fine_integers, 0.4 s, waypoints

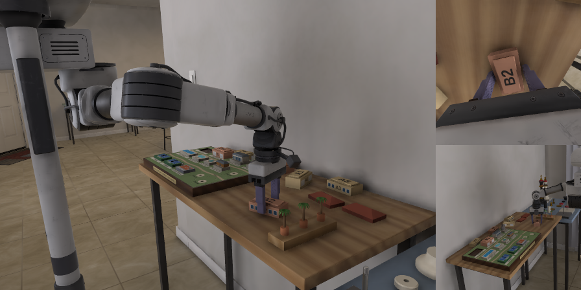R 601 -237 840, 0 0 -100, -94 -34 0, 59. Base. Camera 97 -851 1178, 49 84 -21, 86 -51 -5
60128,-23684,84018,-25645,18096,-11,5918,0,0,0

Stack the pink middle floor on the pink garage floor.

60130,-23717,83993,-25645,18100,-18,4018,-10,-7,0
